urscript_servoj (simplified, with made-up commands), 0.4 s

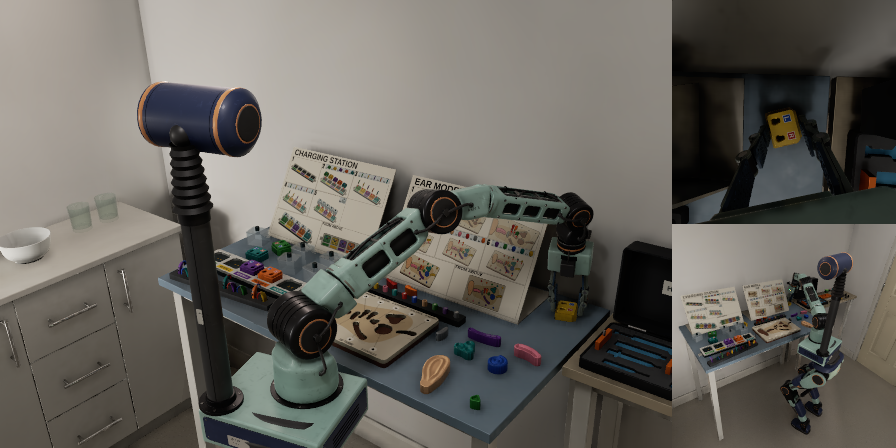R joints 31 59 -20 49 28 67 -52, 605 -421 34, 21 1 -98, 3 -100 0, 49. Torso joints 289. Base. Camera -974 -613 935, 81 42 -40, 44 -90 -5
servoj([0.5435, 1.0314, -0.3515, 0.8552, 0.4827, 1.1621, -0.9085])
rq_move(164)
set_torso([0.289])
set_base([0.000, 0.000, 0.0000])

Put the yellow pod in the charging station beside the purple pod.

servoj([0.5458, 1.0144, -0.3537, 0.8312, 0.4747, 1.2002, -0.8959])
rq_move(182)
